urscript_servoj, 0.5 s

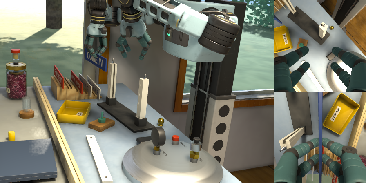R joints 71 51 -63 120 85 -105 60, 410 -173 256, 3 2 -100, 100 9 3, 0, tips 19 -7 130, 19 8 131, -19 7 130, -19 -8 130. L joints 88 57 -72 114 -60 97 -158, 363 150 331, -28 -32 -91, -76 66 0, 43, tips 18 30 131, 19 -30 131, -19 -30 131, -19 30 131. Torso joints 734. Base. Camera 826 1220 556, -39 -87 -30, -92 39 8
servoj([1.2475, 0.8898, -1.1015, 2.0998, 1.4832, -1.8245, 1.0545]) # right
rq_move(255) # right
set_thumb([0.019, -0.007, 0.130]) # right
set_index([0.019, 0.008, 0.131]) # right
set_middle([-0.019, 0.007, 0.130]) # right
set_ring([-0.019, -0.008, 0.130]) # right
servoj([1.5422, 0.9965, -1.2499, 1.9931, -1.0452, 1.7000, -2.7625]) # left
rq_move(156) # left
set_thumb([0.018, 0.030, 0.131]) # left
set_index([0.019, -0.030, 0.131]) # left
set_middle([-0.019, -0.030, 0.131]) # left
set_ring([-0.019, 0.030, 0.131]) # left
set_torso([0.734])
set_base([0.000, 0.000, 0.0000])

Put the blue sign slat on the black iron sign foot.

servoj([1.5143, 0.6657, -1.2539, 2.2730, 1.6953, -1.7734, 1.4702]) # right
set_thumb([0.019, 0.021, 0.112]) # right
set_index([0.019, -0.034, 0.096]) # right
set_middle([-0.019, -0.032, 0.098]) # right
set_ring([-0.019, 0.030, 0.099]) # right
servoj([1.5415, 0.9974, -1.2498, 1.9936, -1.0460, 1.6989, -2.7631]) # left
set_ring([-0.019, 0.031, 0.131]) # left
